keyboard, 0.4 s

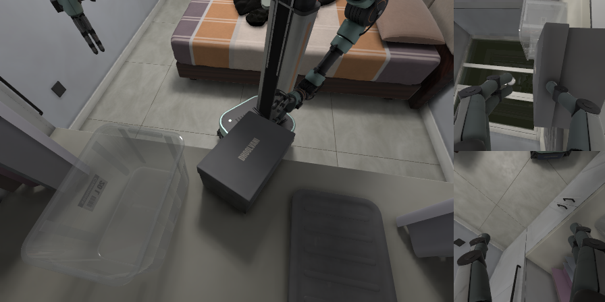R -502 417 729, 0 100 0, 57 0 -82, 126, tips 0 -75 146, 12 74 147, -12 74 147. L 160 599 506, -67 -14 -72, -10 99 -10, 55, tips 0 37 145, 12 -35 146, -12 -36 147. Camera 731, -3 86 51, 100 3 0

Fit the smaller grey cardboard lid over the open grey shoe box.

L> d5 w5
